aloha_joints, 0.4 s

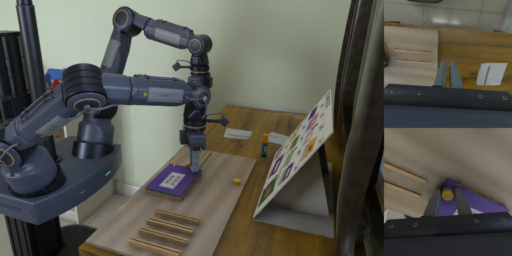R joints -11 57 36 69 -47 80 -157, 526 29 47, 0 -1 -100, 50 -86 0, 28. L joints -8 16 -6 88 -19 78 6, 455 263 160, 0 0 -100, 2 100 0, 6. Torso joints 337. Base. Camera 838 -817 510, -33 88 -35, 93 36 1
[-0.146, 0.271, -0.096, 1.540, -0.330, 1.358, 0.110, 0.05, -0.187, 1.000, 0.634, 1.204, -0.823, 1.395, -2.746, 0.25, 0.337, 0.000, 0.000, 0.000]

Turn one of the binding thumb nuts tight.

[-0.146, 0.271, -0.096, 1.540, -0.330, 1.358, 0.110, 0.07, -0.187, 0.999, 0.634, 1.204, -0.822, 1.396, -2.745, 0.11, 0.337, 0.000, 0.000, 0.000]
